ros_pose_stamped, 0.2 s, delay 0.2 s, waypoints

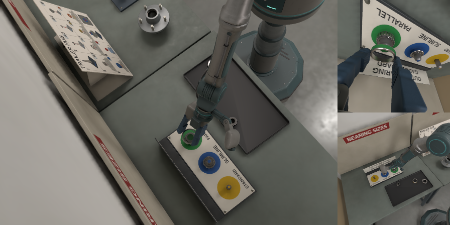R 773 117 88, 56 9 -82, 4 99 13, 56. Camera 930 335 1254, -15 -29 -94, -63 76 -14
pose: {position: {x: 0.7726, y: 0.1167, z: 0.0878}, orientation: {x: 0.037, y: 0.954, z: 0.057, w: 0.293}}
gripper: {position: 0.0562}

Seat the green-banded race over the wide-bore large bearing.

pose: {position: {x: 0.7730, y: 0.1165, z: 0.0839}, orientation: {x: 0.037, y: 0.954, z: 0.057, w: 0.293}}
gripper: {position: 0.0423}
